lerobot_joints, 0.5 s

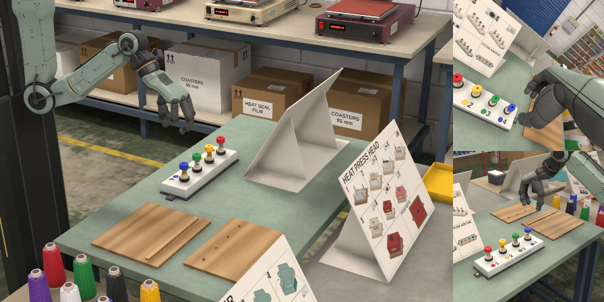R joints -24 -10 137 -14 -92 19, 443 127 217, 0 0 -100, 100 0 0, 50, tips 19 22 149, 31 90 150, 8 91 150, -14 49 80. Torso joints 836. Base. Camera 1587 -1248 988, -52 74 -43, 82 57 -2
{"j1.pos": -23.9, "j2.pos": -9.9, "j3.pos": 136.7, "j4.pos": -14.0, "j5.pos": -92.3, "j6.pos": 18.9, "grip.pos": 43, "thumb_x.pos": 19.0, "thumb_y.pos": 21.8, "thumb_z.pos": 148.5, "index_x.pos": 30.8, "index_y.pos": 90.4, "index_z.pos": 150.2, "middle_x.pos": 8.2, "middle_y.pos": 90.6, "middle_z.pos": 150.1, "ring_x.pos": -13.6, "ring_y.pos": 48.6, "ring_z.pos": 79.8, "t1.pos": 836.1, "forward.pos": 0.0, "left.pos": 0.0, "turn_left.pos": 0.0}

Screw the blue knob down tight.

{"done": true}
